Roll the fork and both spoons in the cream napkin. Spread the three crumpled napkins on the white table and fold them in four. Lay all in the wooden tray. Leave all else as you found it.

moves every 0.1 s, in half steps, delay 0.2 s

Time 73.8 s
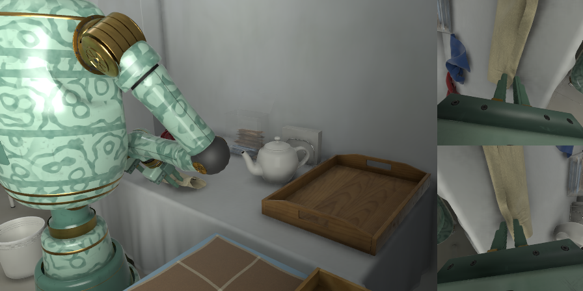C518 R460620514542579544555439557014e490571441 L431622541543579544445561443014e356568566

R497498497 L497496497
R494496494 L496494496
R493494493 L493494493499500501500
R496496496499500501500e480516475
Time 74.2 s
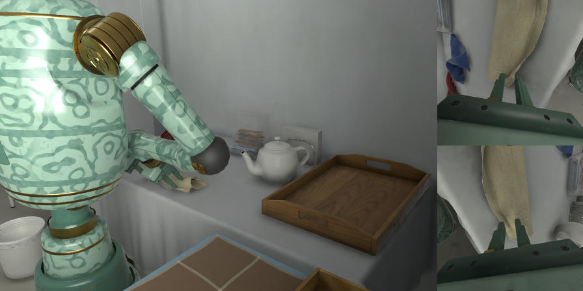C518 R460620514542579544555439557022e489571441 L431621540543579544445561443022e356568566

R499498499499500501503e457528456
R499500499500500500500e445532447
Re440532450
Re437528453
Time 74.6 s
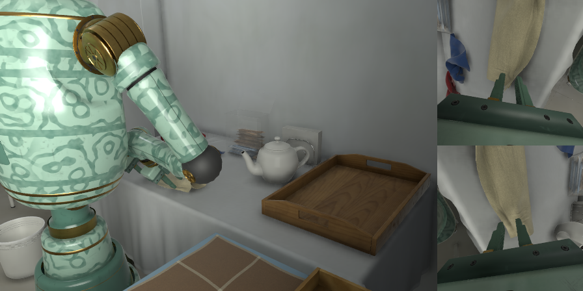C518 R459619513542580543555440558025e485574436 L430621540542579544445561443022e355568566

Re433524458
Re428520459
R500498497e429518465 L499498499
R496494493500500500500e447510474 L493494493499500501500
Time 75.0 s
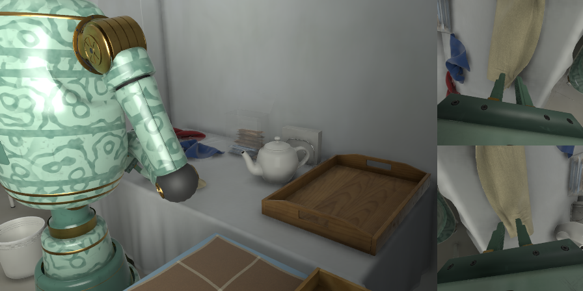C518 R459619513542580543555440558025e471580427 L430621540542579544445561443022e355568566

R490490487497500503503 L487490488497500503500
R490492490 L485488483496500504500
L487486485494500506500
L490490490
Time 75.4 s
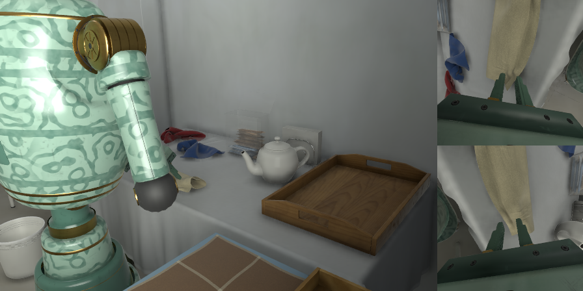C518 R458618511541581542556441559028e460582421 L428619538541581542444559442022e354568565

hold
hold
hold
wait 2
R501492501497500503505 L501496501497500503500
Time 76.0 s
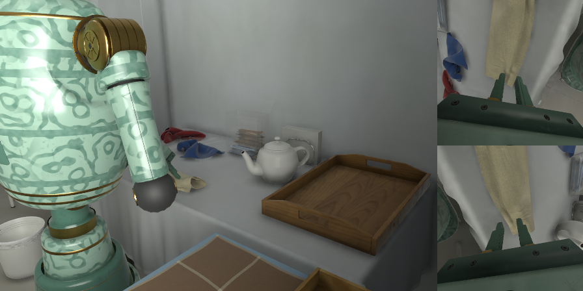C518 R458618511541581542556441558028e460582421 L427618536539582541443557441022e353569565

R502486504494500506511 L500490503496500504500
R500478508492500509500 L500484506493498507500
R499470510489500512506 L499480507492498509500e506492511
R500466514486500514500 L499478510490500510500
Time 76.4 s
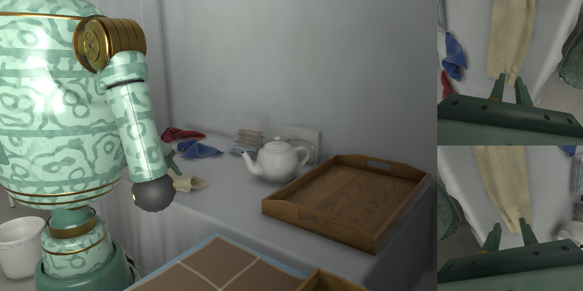C518 R458616512538583540557444560039e459583422 L427616537537584539442554439022e353569565

R500468514483500515505 L497478511489500512500
R500474517483500515500 L497478514487500510500
R500480517483500515508 L495478520487500510503
R500488517485500513500 L491478527486500514500
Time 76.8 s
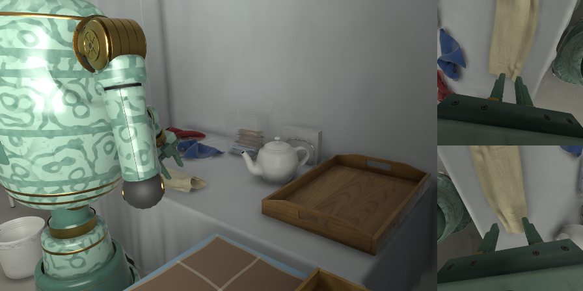C518 R458609515529590531562457565050e452585429 L426612539531590532438544435022e354567567

R498494517488500513500 L489478531486500514500
R499498513493500507500e499498530 L492486520492500509500
Re529500511
R501498501499502501507e531500508 L499496504497500503500
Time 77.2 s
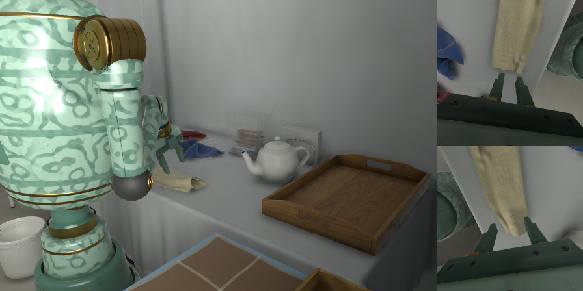C518 R458607519520596522566471569058e443585440 L425607545522595524435532432025e354562573

R497498511493500507500e502496530 L493488521492500509500
R498498520487500510500e488494544 L488482533488498513500
R498498517e519494532 L492486523
Re561494509 L497496506497500503500
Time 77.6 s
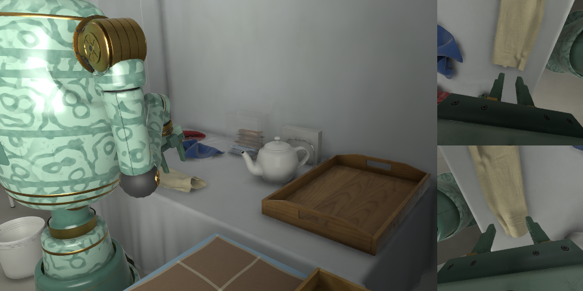C518 R458607520517597518567476570065e446585444 L423606548518596519433526430025e353560575

Re582492501
R500498497e589486502
Re592478508
Re596468512 L500498500
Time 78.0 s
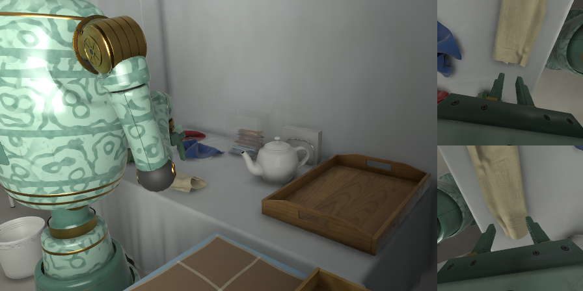C518 R458607522516597516568478570065e456583448 L423605549515597517433523429025e352557577

Re594460518
Re591454521
Re587448525
R499500504497498506508e567450531 L497496509497500503500
